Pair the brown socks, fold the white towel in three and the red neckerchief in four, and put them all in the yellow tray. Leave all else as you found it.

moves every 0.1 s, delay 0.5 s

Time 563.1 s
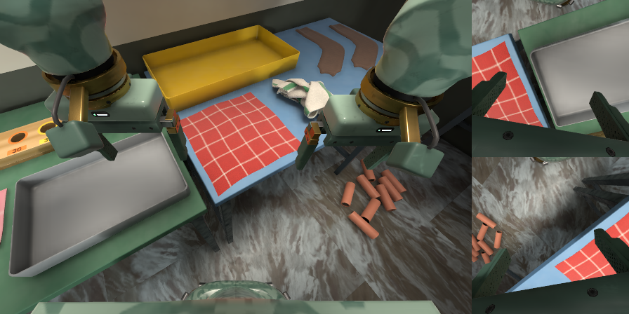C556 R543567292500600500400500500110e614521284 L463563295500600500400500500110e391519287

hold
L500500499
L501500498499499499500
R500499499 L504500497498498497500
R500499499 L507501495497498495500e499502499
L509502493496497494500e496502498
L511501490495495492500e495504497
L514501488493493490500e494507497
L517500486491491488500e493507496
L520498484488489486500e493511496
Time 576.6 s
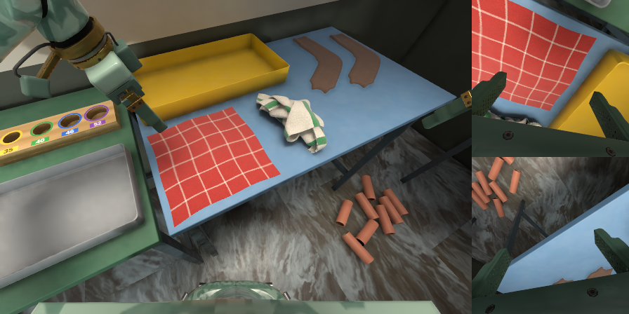C556 R609565314500597526400500500110e638533237 L456565323521597515442500582110e387545284

B528458515
B528458515
B528458516
B528458515
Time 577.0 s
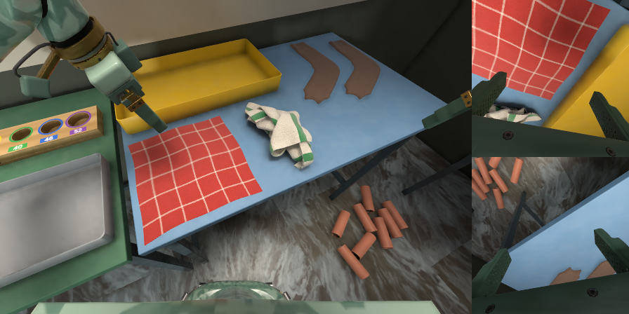C556 R609564314500597526400500500110e638533238 L456564323521597515442500582110e387545284

B527459515
B527460515
B527460515
B526461514
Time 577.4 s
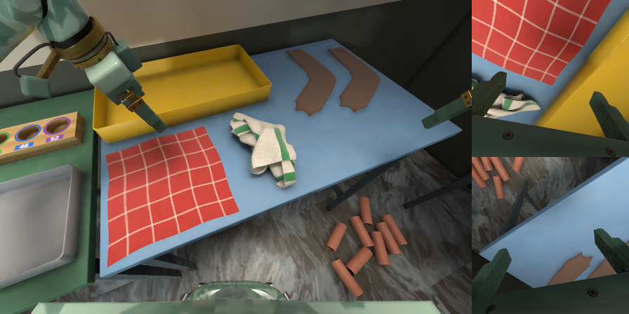C556 R609565314500597526400500500110e638533237 L456565323521597515442500582110e387545284

B525462513
B524464513
B523465513
B522467512
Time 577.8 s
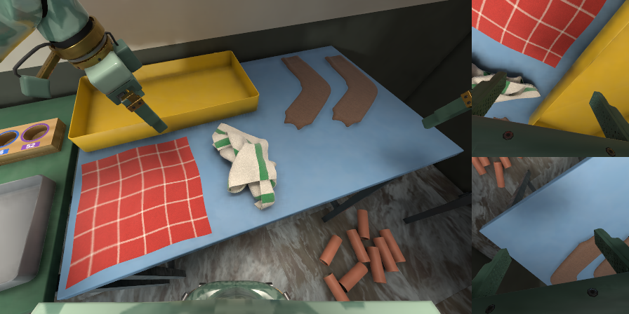C556 R609565314500597526400500500110e640533240 L456564323521597515442500582110e388545285

B520469511
B519472511
B518474510
B516476509
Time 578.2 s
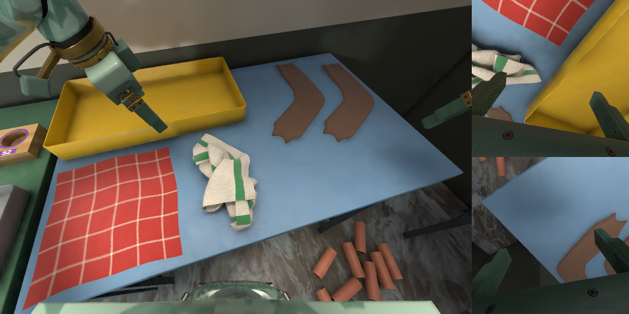C556 R609565314500597526400500500110e638533238 L456564323521597515442500582110e387545284

B514478508
B512480507
B511483506
B509486505
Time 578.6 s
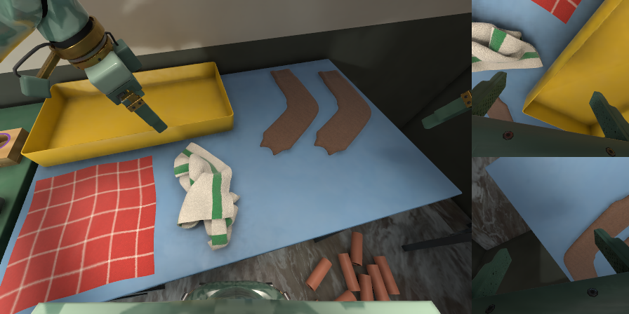C556 R609565314500597526400500500110e638533237 L456564323521597515442500582110e387545284

B507489504
B505492503
B504495502
hold
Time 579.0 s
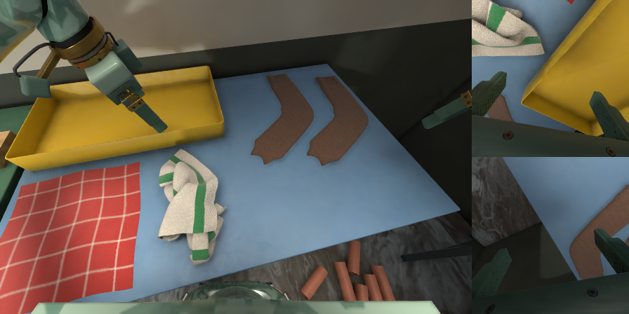C556 R609565314500597526400500500110e638533238 L456564323521597515442500582110e387545284

hold
hold
hold
hold
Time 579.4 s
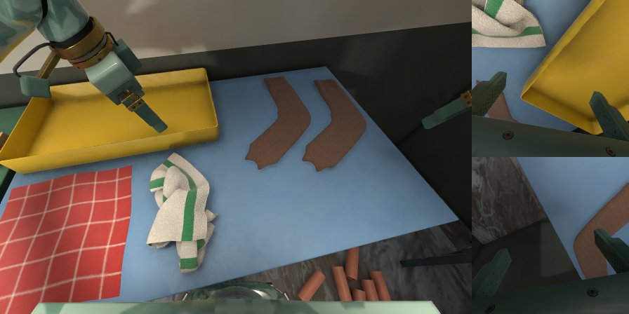C556 R609565314500597526400500500110e638533237 L456564323521597515442500582110e387545284

hold
E500497
E501495
hold
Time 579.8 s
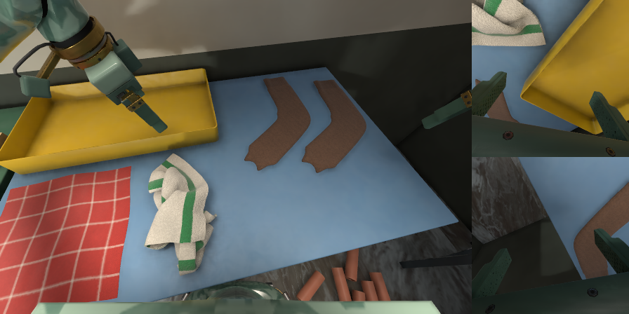C556 R609564314500597526400500500110e638533238 L456564323521597515442500582110e387545285

hold
hold
hold
hold
hold
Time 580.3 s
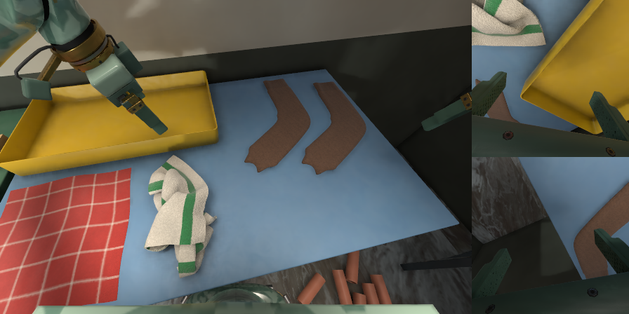C556 R609565314500597526400500500110e638534237 L456565323521597515442500582110e387545284

hold
R494504516502499500493 L521504498501499498493
R488509533504498500487 L542509497503498497487
R485514542505498501500 L553513497503498496500e532514522
R485513542506498500493 L553512496503499495493e535516520
R485511540506498500500 L553511495503499495500e537516518
R485510541506498500493 L553510495504498495493e539515516
R485512541506498501500 L553512496504498495500e541516514
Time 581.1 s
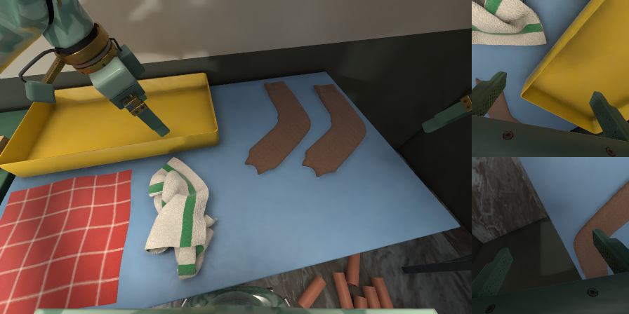C555 R608565316500596527400500499103e638535239 L459565323522596516442500581105e389546286

R485512541506497500494 L553512496503498495494e542516512
R485511541506497500500 L553511496503498495500e543516509
R485511541506498500493 L553511496503498495493e544516506
R485511541506498500500 L553511496503498495500e544516502
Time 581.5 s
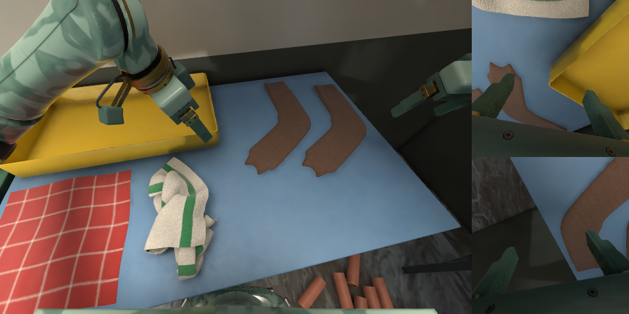C555 R602571333499594533400500497090e633545254 L481571321526594520440499580090e403551294

R485511541506498500493 L552512496504498495493e544516499
R485510541507498500500 L552511496504498495500e544515497
R485511541507498500494 L553512495503498495494e544514495
R485511541506498500500 L552511496503498495500e543512492
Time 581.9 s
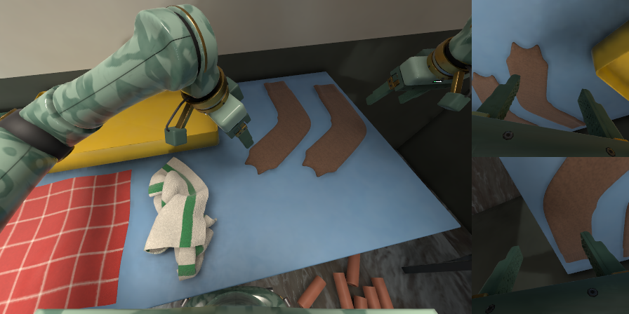C555 R596576350497592540400499493077e625553267 L503576320531592525438499578077e420557300

R485510541506498501493 L552511496504498495493e543511489
R485510541506498500500 L552511496504498495500
R487509538506498500500 L549511496503499496500
R492506524 L531507497502499497500
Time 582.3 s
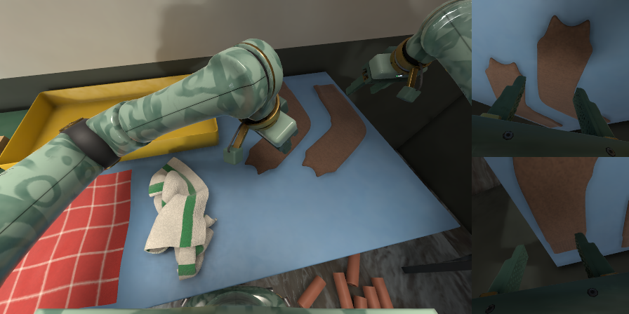C555 R590581367495589546401500490063e615558278 L525581318535588531435499576063e439563300

R497501509503499500500 L511502499
hold
hold
hold
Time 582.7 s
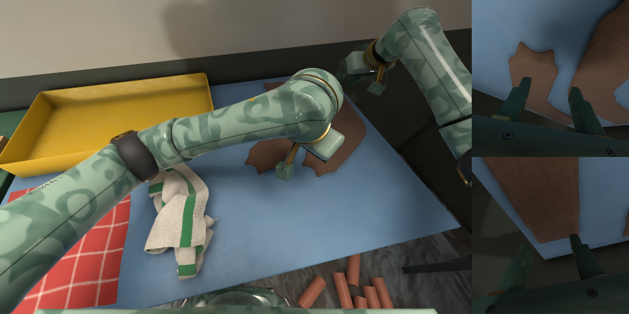C555 R584586384493585552401499487050e602560288 L547586317540585536433500574050e457567296

hold
R500498499 L500499499
hold
R500498500
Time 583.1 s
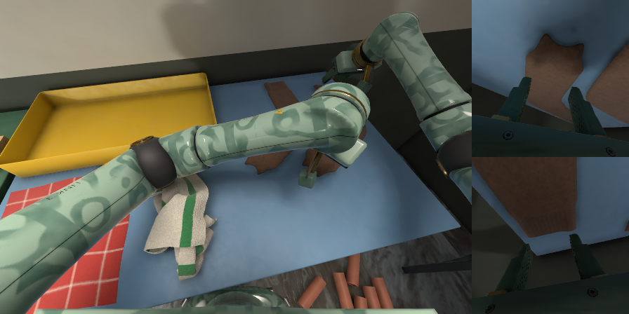C555 R581588391492583555401500485050e598560291 L555588316541583537433500574050e463568294

hold
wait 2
R500506498 L500506499
R499512498 L500513499
R500516498 L500517500
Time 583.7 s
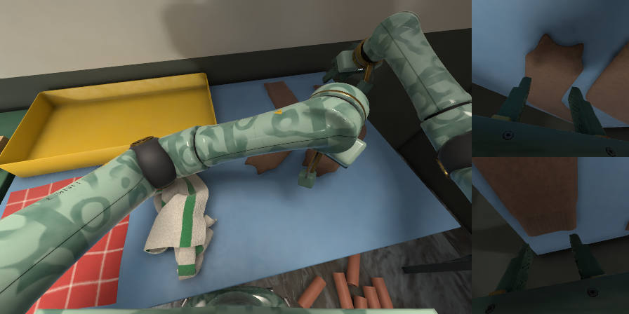C555 R582588391492583555401500485050e598560291 L555588316541583537433500574050e463568294

R499515498500500500503 L500516500500500500503
R499516497 L500515499
R499515497 L500514499
R500509498 L499509499
R500504498500500500497 L499503499501500500497
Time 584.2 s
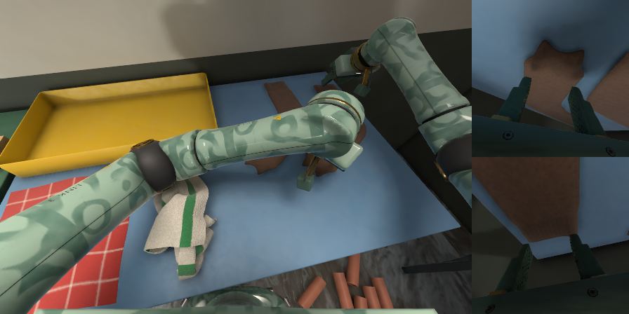C555 R581591390492583555401500485050e598561291 L555592316541583537433500574050e463569293

hold
hold
hold
hold
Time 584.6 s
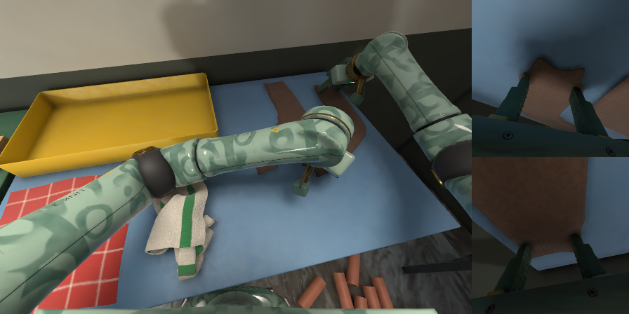C555 R581597390492583556401500485053e598564289 L555598316541583538433500574053e462572292

hold
R501504500499500500503 L500502500499500500503
hold
R500504500499500500490 L500502500499500500490
R500504500499500500490 L500503501499500500490
R500504500499501500490 L500503501499500500490
R500505500499501500490 L500504500499500500490
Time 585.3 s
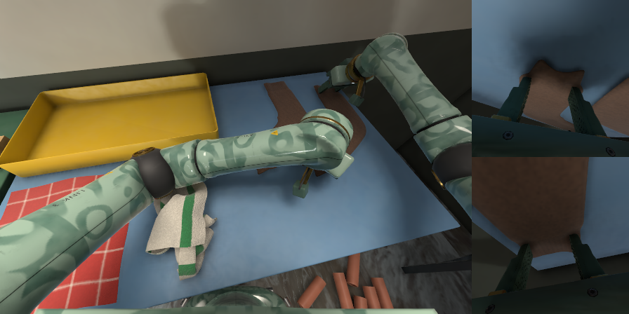C555 R581597390492582556401500485050e598565289 L555598316541582539433499574050e462573292

R500505499499500500490 L500504500499500500490
L501505500499500500490
L501505500499500500490
R501506500499500500490 L501506500499500500490
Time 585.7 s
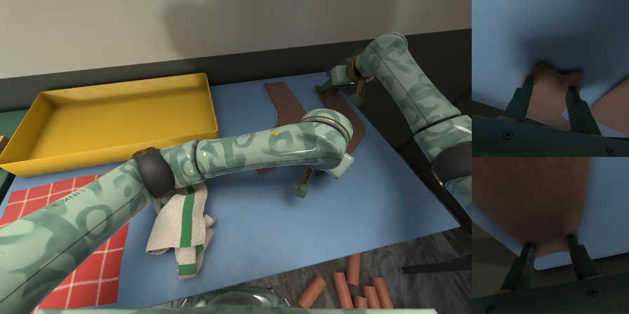C555 R581597390491582556401500485043e598565289 L555598316542582538433499574043e462573292

R501506500499500500490 L500506500499500501490
R501505500499500500490 L500506500498500501493
R501504500499500500490 L500505500498500501494
R501503500499500500493 L500504501
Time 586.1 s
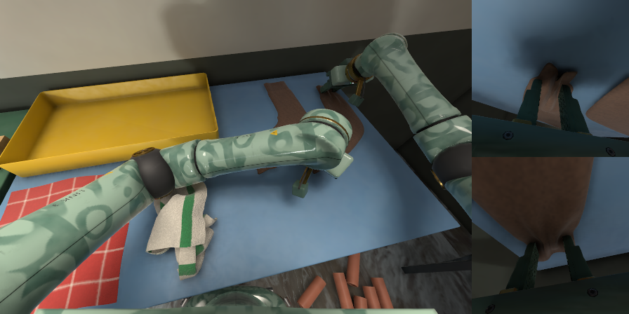C555 R581597390492582556401500485033e598565289 L555598316542582539433499574024e462573292

R501502500499500500493 L500503501
hold
hold
R500502500 L500503500
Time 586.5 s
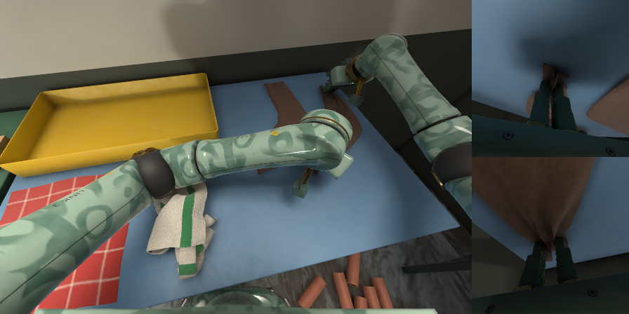C555 R581597390492582556401500485014e598565289 L555598316542582538433499574005e462573292

hold
R496489500 L497489500500500500500
R488467500 L491467500
R479452500 L483452500
R471450499 L477450498499500501500
R466465500500498499500 L473463498496498504500
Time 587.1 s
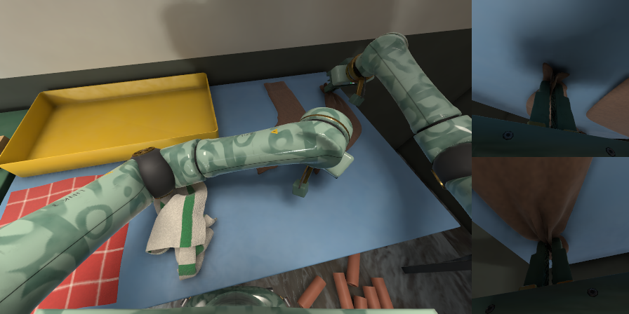C555 R581597390492582556401500485006e598565289 L555598316541583538433500574005e462573292

R463482500499496499500 L471481499491496509500
R458497500499495500500 L468496499487496513500
R454505500500495500500 L464505498486495515500
R456513501501495500500 L464513499488496512500
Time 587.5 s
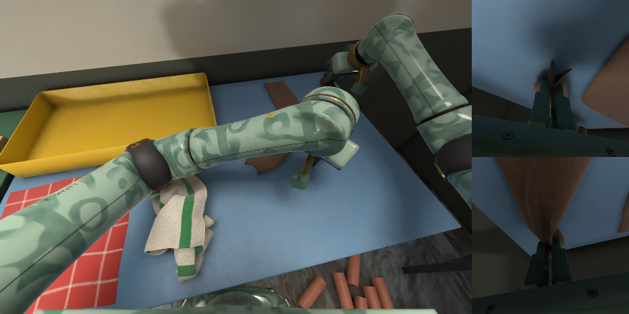C555 R577586390491583556401500485006e597560291 L551587316542583538433500574005e460568295

R462519502 L468519501492497508500
R470524503500498501500 L473525502495498505500
R475526504 L476528503
R478528504 L478529504e479527492
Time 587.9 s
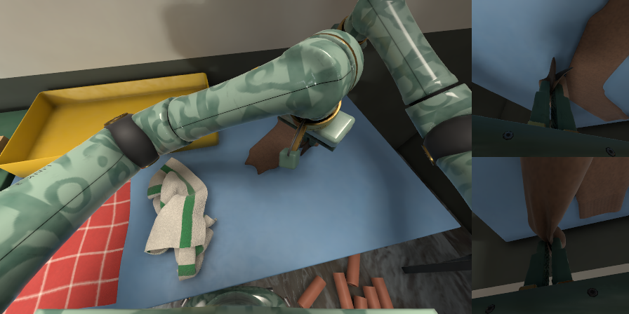C555 R561577390490583554402500481005e590556296 L539577315531590530430501571005e456558300

R478528504500500500513 L478529505500500500514
R484522503 L484523503
R492512501500500500531 L492512501501500500530
R499503500 L499504500
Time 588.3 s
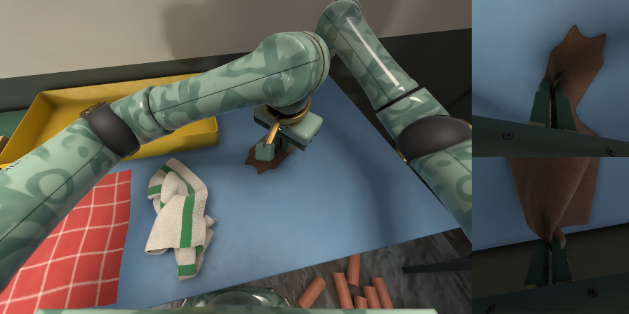C555 R545584391487583554403500476005e581560298 L526584316518596520426500568005e447556302

R501502499500500500540 L501502499500500501518
R500503499500500500540 L500502500
R500502500501500500516 L500501500500500500500
L500501499
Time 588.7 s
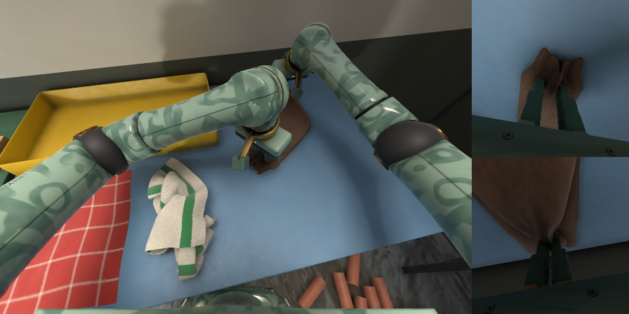C555 R537595393486583554403500476006e574563299 L518596318518597519426501568019e439567298

R501501500500500500500
hold
R500501499
hold
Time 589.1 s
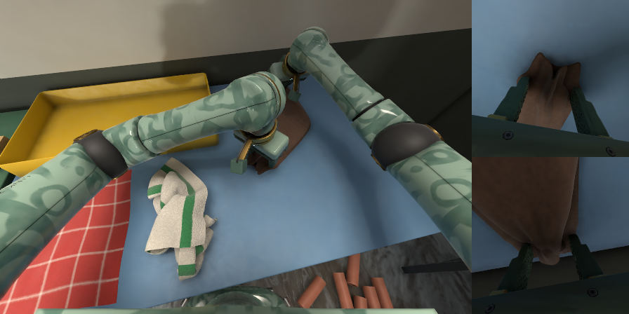C555 R536597393487583554403500476048e574563299 L517598318517597519426500567055e439568298

hold
R501489498e504493502 L499486499
R501471496 L497464498
R502463489 L488452491
R504471478 L476453483e478462511
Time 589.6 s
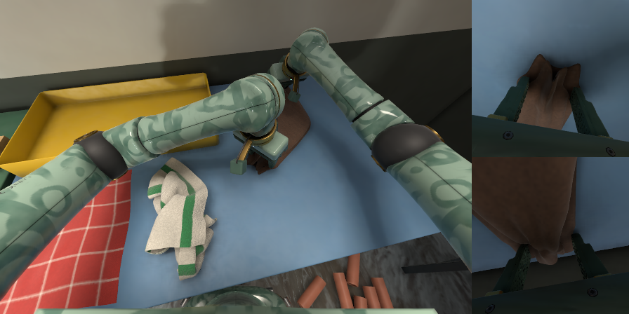C555 R536597393487583555403500476055e574564299 L517598318517597519426500567055e439568298

R505482470 L467460479
R506488466 L463464478
R507493465499499500500 L461468480
R506496466499498499500 L459472485499501501500e462474495
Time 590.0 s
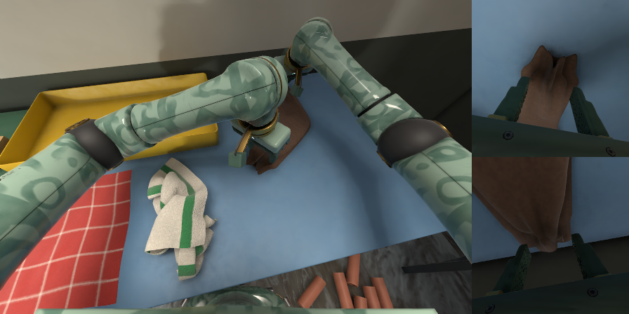C555 R536590392486583554403500476055e575562299 L516589317517597519426500567055e438563300

R505499472497493498500 L465479492e468484493
R503501480495487496500 L475487496499502501500
R503501486494483495500 L483492499499502501500
R503502488494482494503 L485494500499502502500
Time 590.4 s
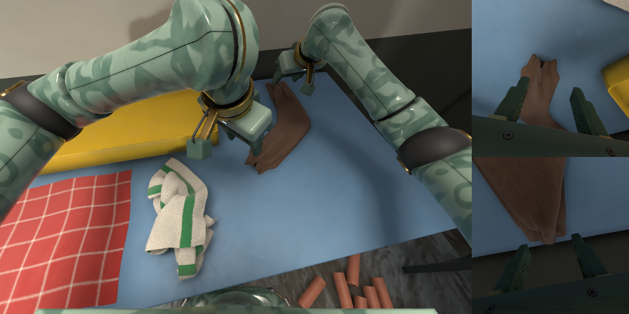C555 R539582380486583555403500476055e584563296 L503572309518596520426500567055e426547303

R502502488494482494500 L484494501499502501500
R502502488494482494500 L484494501499502501500
R502501488494483494500 L484495501499502501500
R502502488494483494500 L484495502500502501500
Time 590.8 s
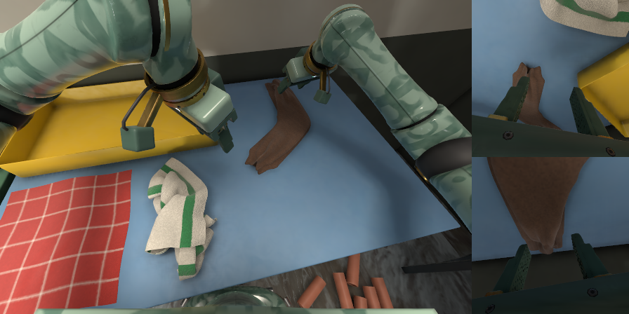C555 R541582370483585549407503463055e592564292 L490564306518597519428500569055e413539301

R502502488494482494500 L483495502500502501500
R502502488494482495500 L483495503499502501500e488501494
R503503488494482495500 L483495503499502501500e488502493
R503504487494483494500 L483496504499502501500e487501493
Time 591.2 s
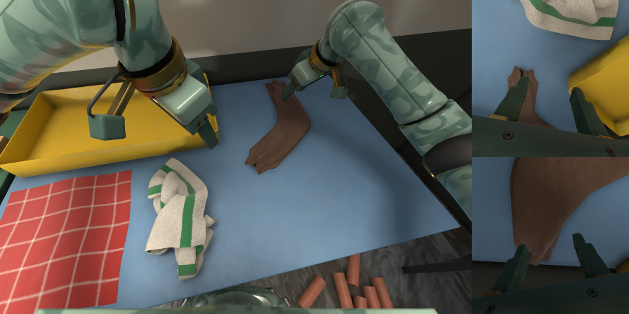C555 R542583365480591537420506440058e594562292 L484562307517597517430500571055e408538299

R502502487494483494500 L483495504500502501500e487499492
R502503488494483494503 L482495504500502501500e487499492
R502503488494482494500 L482495504499502501500
R502503487494482494500 L482496504499502501500
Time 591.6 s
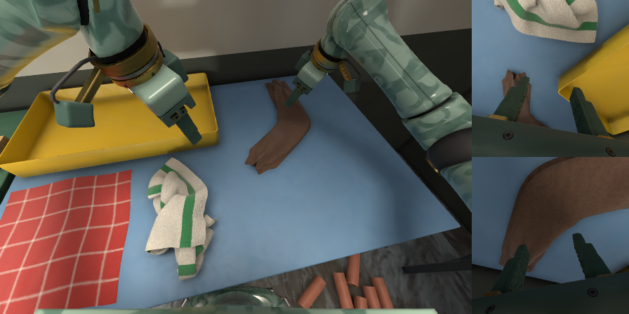C555 R542584360479595524438506421058e594559293 L477560308517597515432500573055e402537296

R501501490496487496500 L487496503500502501500
R501500495498494498500
L499499499
R500500500
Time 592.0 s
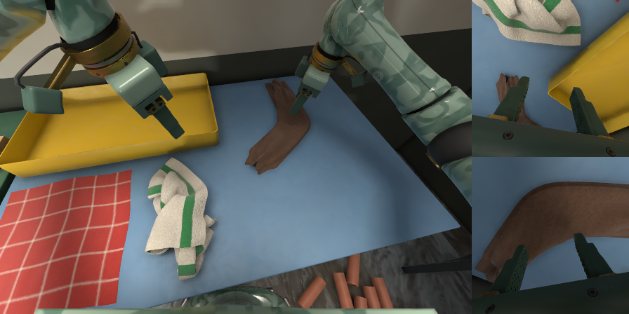C555 R543586355483598511461503408061e593557295 L469558310516598514434500575055e396537293

hold
hold
hold
hold
